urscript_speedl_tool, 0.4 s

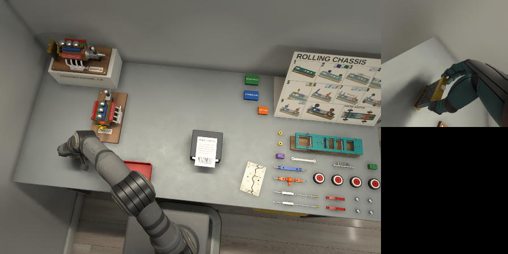R -439 1068 241, 0 100 0, -100 0 9, 51, tips 12 8 104, 19 73 106, 3 70 105. Base. Camera 1153, 0 95 31, 100 0 0

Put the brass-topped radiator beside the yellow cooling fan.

speedl(in_tool([-0.152, -0.122, -0.037, 0.00, 0.00, 0.06]), a=5)
rq_move(142)
set_thumb([0.000, 0.000, 0.000])
set_index([0.000, 0.000, 0.000])
set_middle([0.000, 0.000, 0.000])
set_base([0.000, 0.000, 0.000])
